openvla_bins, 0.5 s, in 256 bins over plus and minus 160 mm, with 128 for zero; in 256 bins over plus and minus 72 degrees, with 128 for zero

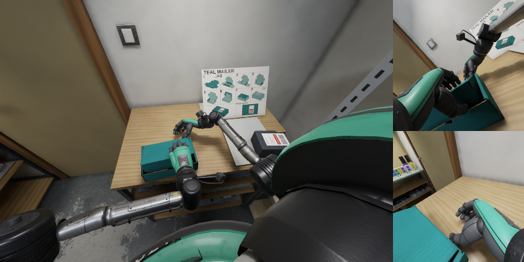R -95 25 721, -61 77 18, -60 -59 54, 45, tips 15 17 125, 21 77 125, 4 77 125, -12 77 122, -28 79 110. L -55 103 577, -17 17 97, 21 97 -13, 53, tips 15 -12 124, 21 -81 125, 4 -81 125, -13 -80 122, -27 -82 109. Base. Head -29 46. Camera 1417, 1 -68 -73

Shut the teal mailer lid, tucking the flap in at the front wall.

128 128 128 128 128 128 124 129 127 127 128 128 128 128 128 128 128 128 128 128 128 128 130 139 125 101 133 122 137 128 127 128 128 129 128 128 128 128 128 129 128 128 130 128 128 128 128 128 128
